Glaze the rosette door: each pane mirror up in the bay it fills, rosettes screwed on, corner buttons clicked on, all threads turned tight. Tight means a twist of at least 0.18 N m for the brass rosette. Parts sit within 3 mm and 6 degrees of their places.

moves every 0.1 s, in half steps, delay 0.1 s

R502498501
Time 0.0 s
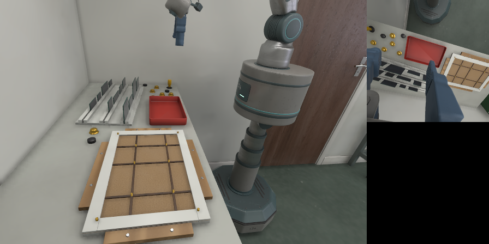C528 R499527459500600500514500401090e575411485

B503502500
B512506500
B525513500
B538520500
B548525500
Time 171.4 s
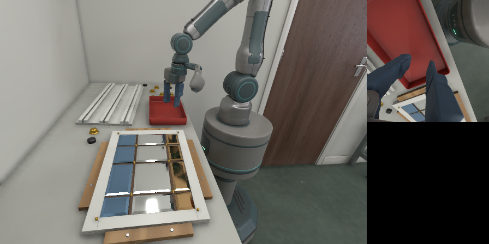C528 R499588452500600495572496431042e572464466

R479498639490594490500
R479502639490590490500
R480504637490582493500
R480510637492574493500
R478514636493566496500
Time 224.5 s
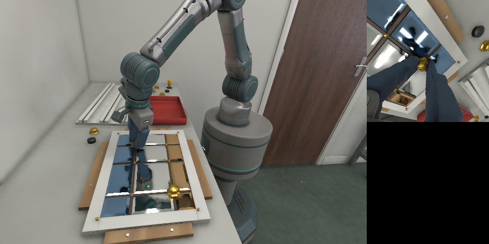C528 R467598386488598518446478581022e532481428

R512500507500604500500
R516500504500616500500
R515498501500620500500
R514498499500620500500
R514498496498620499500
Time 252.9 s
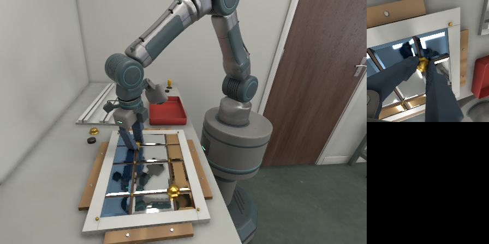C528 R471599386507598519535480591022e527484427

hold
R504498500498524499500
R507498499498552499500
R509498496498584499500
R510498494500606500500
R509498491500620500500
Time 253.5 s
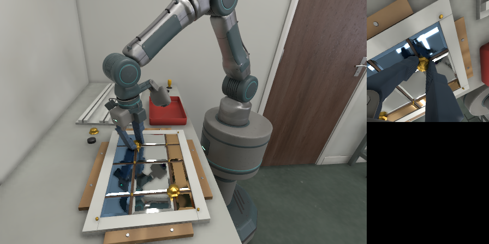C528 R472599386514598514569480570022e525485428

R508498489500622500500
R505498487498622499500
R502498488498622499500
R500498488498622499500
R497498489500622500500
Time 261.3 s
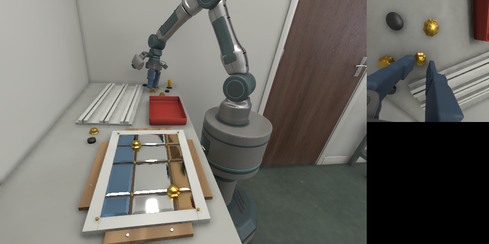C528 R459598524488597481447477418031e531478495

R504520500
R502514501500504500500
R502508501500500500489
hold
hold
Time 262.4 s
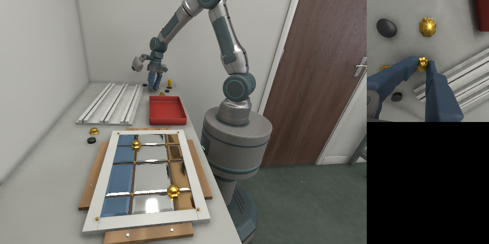C528 R460600524486597483438478425023e531477494

R512420424500454500500
R513416405500438500500
R516432386500420500500
R517452377498406499500
R519478376499396497500
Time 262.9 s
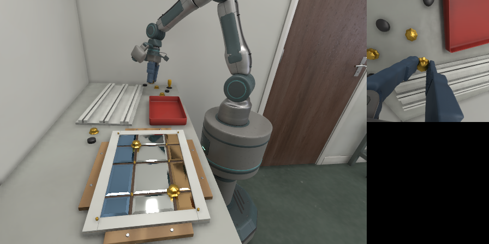C528 R463582503495598479483479404023e541470481

R519490378498392499500
R519498381498392499500
R518498382498392499500
R517500382499392497500
R517500382499392497500
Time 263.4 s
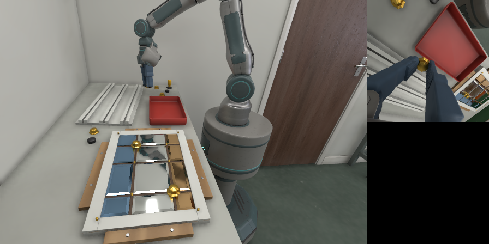C528 R466580473514598484567479429023e539470470

R516498383498394499500
R516498386498394499500
R515498385500394500500
R513500384500394500500
R512498386498394499500
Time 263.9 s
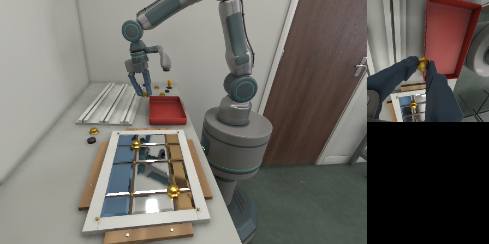C528 R469580444522598504597478511023e537471458

R512498386498394499500
R512498386498394499500
R510498385500394500500
R509498387500394500500
R509498387497394501500
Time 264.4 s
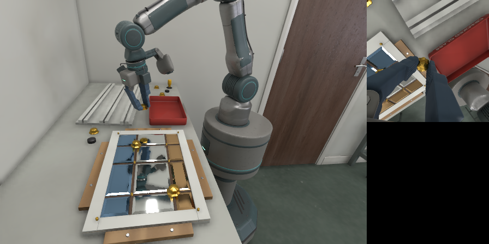C528 R471580415511597521549477584023e537473444

R509498387497394501500
R508500384497394501500
R510510378500398500500
R509524375500402500500
R508534384497416501500
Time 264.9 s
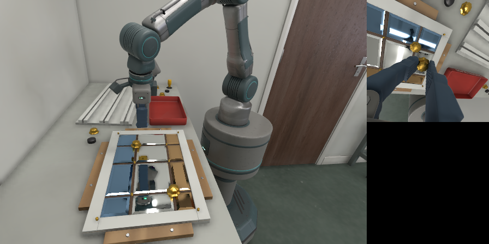C528 R473582385492597522463476590023e538477430

R508540402497434501500
R505538437497460501500
R501532469497480501500
R501516494
R502504501
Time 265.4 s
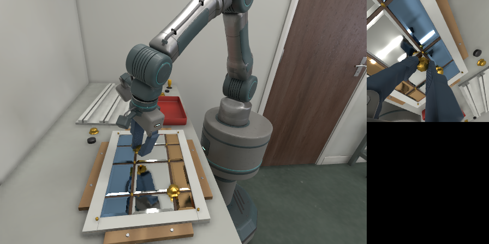C528 R474591367483597516429477567023e537482422

hold
hold
hold
R501496503500500500490
hold
hold
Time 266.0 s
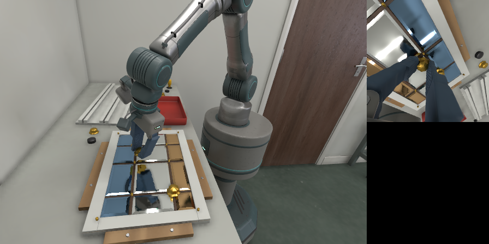C528 R474592367483597516430477567023e537482422

hold
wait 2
R493506496
R485516490498500499500
R482524488
R485522490498500499500
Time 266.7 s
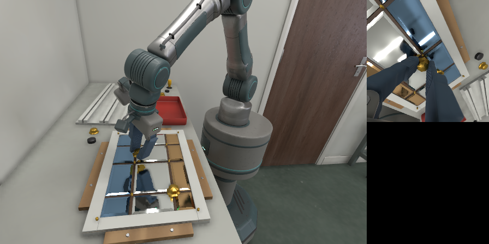C528 R472594365484597516429478567022e534484419

R494514494
R500508500
R501504503
R501506503500504500500
R503504504500522500500
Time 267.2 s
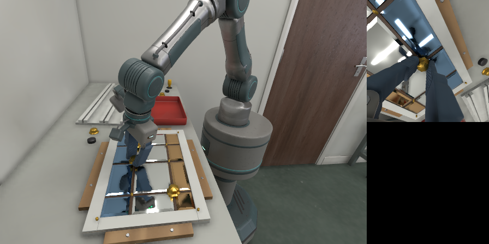C528 R470598364484598515429478567022e533486418

R506500506500548500500
R510500507498582499500
R514500508498606499500
R517500507500618500500
R516500504500622500500
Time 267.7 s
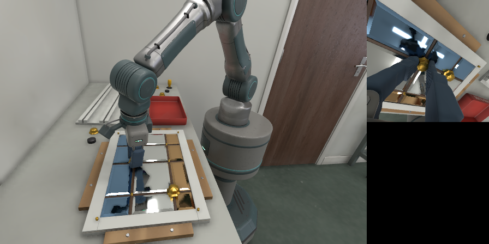C528 R472598365495598521480479596022e529490415

R518500501500622500500
R517500498500622500500
R516500495498622499500
R513500493498622499500
R512500491499622497500
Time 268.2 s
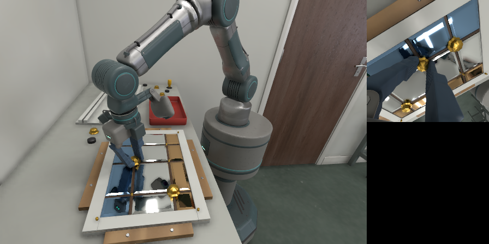C528 R475598364514598516565479573022e525492416

R510500490499622497500
R507500488498622499500
R504500489499622497500
R501500489499622497500
R499500490499622497500
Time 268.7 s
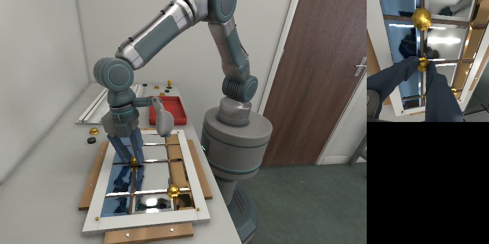C528 R476598361520598493593479470022e525488422

R496500491499622497500
R493498492498622499500
R491498495498622499500
R490498497498622499500
R491498500498620499500
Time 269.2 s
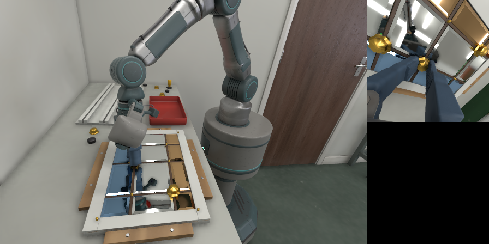C528 R473598359504598479521479405022e530482427

R489498503498618499500
R490498506498614499500
R492498507497612501500
R493496510497610501500
R494496511497610501500
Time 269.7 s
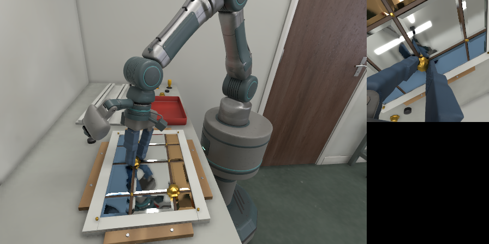C528 R470598360485598485432479430022e535481426

R498494512497614501500
R500494513497616501500
R501494514497606501500
R502492513497586501500
R502492508499556502500
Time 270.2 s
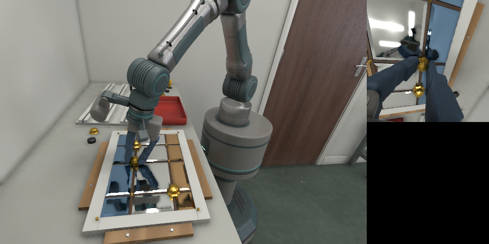C528 R470598362479598503403478514022e535483421

R502492505500526500500
R501492503500508500500
hold
hold
R501496503
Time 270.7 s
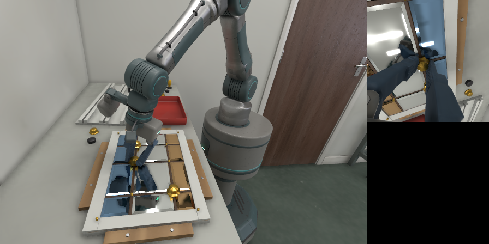C528 R470598363480598507408478531022e534483421

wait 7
R501496503500500500511
hold
hold
R504500502
hold
R500498500500484500500
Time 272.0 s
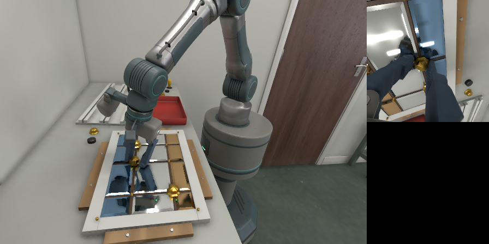C528 R470598363480598507408478531033e534484421

R496496498499462497500
R497494494499430497500
R500494488499402497500
R503496486500388500500
R508498486499386502500
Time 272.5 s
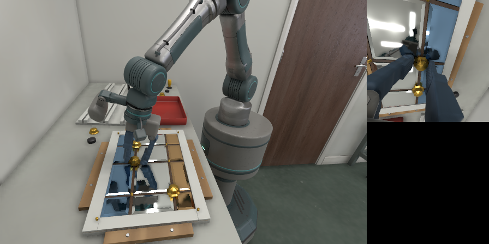C528 R469598361481598496404481480033e534482424

R509496487499388502500
R512496491500388500500
R513498493500388500500
R516498495498386499500
R520496497498384499500
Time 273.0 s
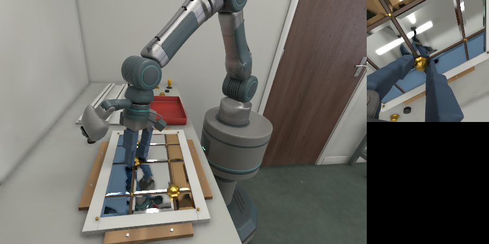C528 R471598358492598482462481409033e532482426

R518496501500380500500
R518498505500378500500
R518498510500378500500
R516498513500378500500
R515496515500378500500
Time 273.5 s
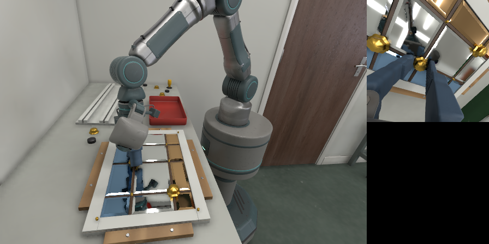C528 R475598358511598484559481422033e527485424

R511498517501378498500
R508498518501378498500
R503498520500378500500
R499498518500378500500
R497496519502378501500
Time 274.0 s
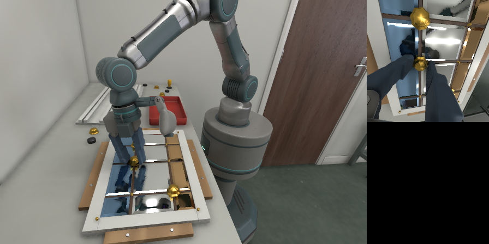C528 R477598362520598502597480513033e525489420

R493498517502378501500
R491496516502378501500
R488498514502378501500
R486498508500380500500
R484498505500380500500
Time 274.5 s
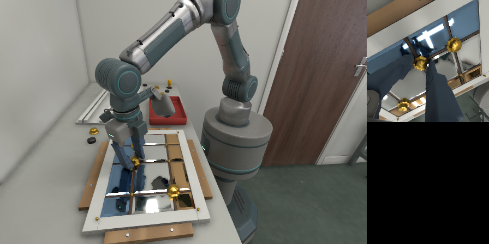C528 R475598366507598519536480591033e527490416

R486498501499384502500
R490498497501404503500
R495500497501430503467
R497500496500462500500
hold
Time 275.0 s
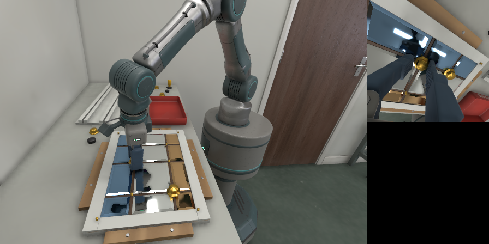C528 R472598365492598518458480589033e531488417

R500496500
hold
hold
R501496503499506502500
R504496502499528502500
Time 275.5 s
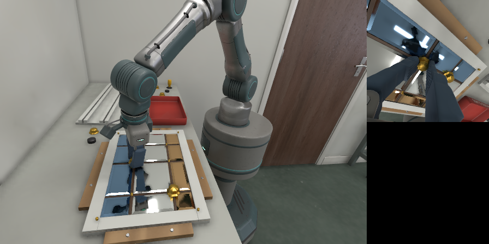C528 R472598365492598518456480588022e531488417

R505496503499554502500
R510496503500586500500
R512496502500608500500
R513496500500620500500
R513496498500624500500
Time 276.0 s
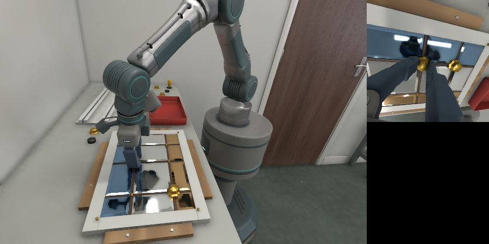C528 R474598365503598520516480597022e527490416

R512496495500624500500
R510496494500624500500
R508496493500624500500
R507496492500624500500
R505496491500624500500
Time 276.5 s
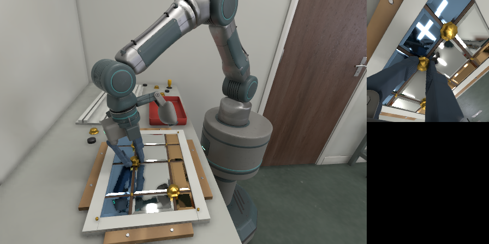C528 R476598363519598507592480533022e524490419

R502496492500624500500
R500496491498624499500
R498496492498624499500
R496496495498624499500
R493496496499624497500
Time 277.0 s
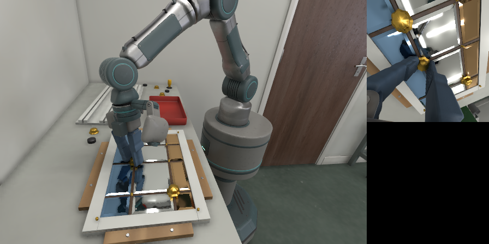C528 R475599359514598487574481436022e527486424

R492496498499624497500
R493496501498624499500
R492496502498622499500
R493496505498620499500
R494496506498616499500
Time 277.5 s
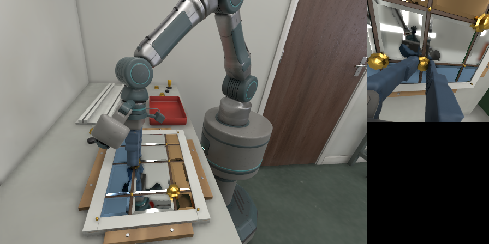C528 R472599359496598481482480404022e532482427

R495496509498614499500
R497496510498614499500
R499496511498612499500
R500496512498614499500
R502496513497620501500
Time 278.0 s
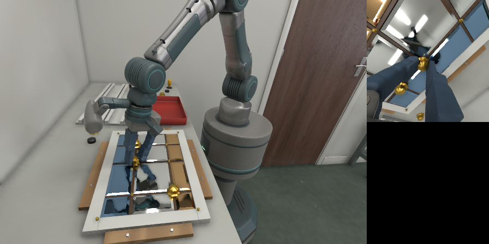C528 R470599361482598493410480461022e535482424

R502496513497610501500
R504496509497586501511
R503496506500554500500
R504496502500526500500
hold
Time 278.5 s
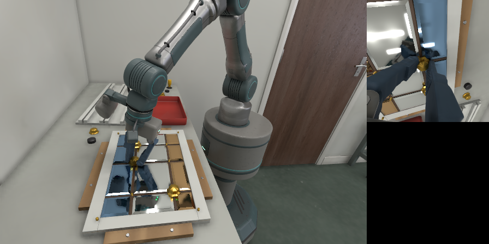C528 R470598363481598507407480530034e534484420

R504498502
hold
hold
R498496499500476500500
R496496495500448500500
R498496492500416500500
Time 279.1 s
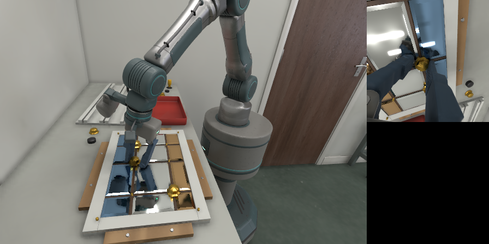C528 R469598363481598505404480522033e534483421

R501496489500396500500
R505496487497386501500
R507496488497386501500
R510496490499388502500
R514498492500388500500
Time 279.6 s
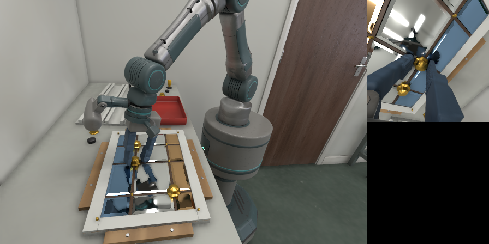C528 R470598359484598488423480439033e534481426

R515498492500388500500
R516496495500386500500
R519496499500382500500
R519496503500380500500
R519498508500378500500
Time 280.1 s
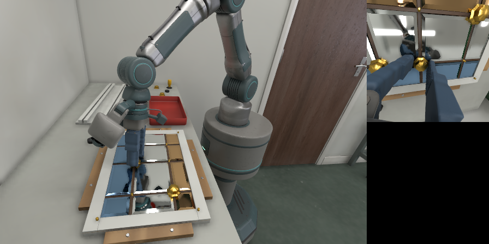C528 R474598358501598481509481402033e530483426

R518498510500378500500
R516498513501376498500
R512498516501378498500
R508498518500378500500
R506498519500378500500
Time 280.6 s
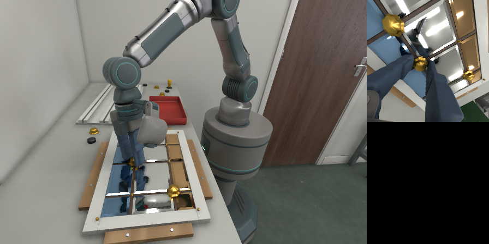C528 R477598360518598492590481460033e526487422

R503496520500378500500
R498498520503378499500
R495498518502378501500
R491498516502378501500
R490496515500378500500
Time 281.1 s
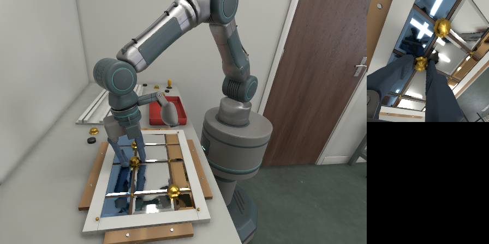C528 R476598364516598512579481559033e525490417

R487498511502378501500
R485498508502380501500
R485498503502380501500
R487496500500392500500
R490498497499412502500
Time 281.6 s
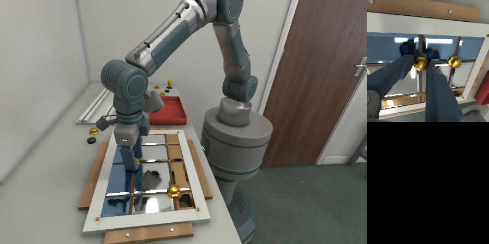C528 R473598366498598520488480597033e529489416

R495500497499444502467
R501500498499474502500
hold
hold
hold
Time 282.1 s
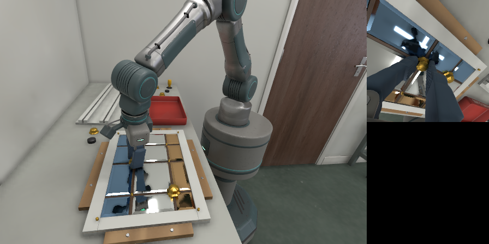C528 R472599365491598518456480588023e531487417

hold
R503496504500514500500
R505496503500536500500
R509498505500566500500
R511498504500594500500
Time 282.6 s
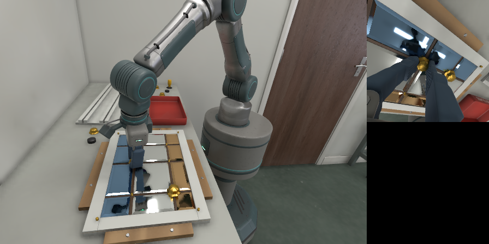C528 R472599365494598519471480594022e530488416

R514498503500614500500
R513498500500622500500
R513498498500622500500
R512498495498622499500
R510498494498622499500
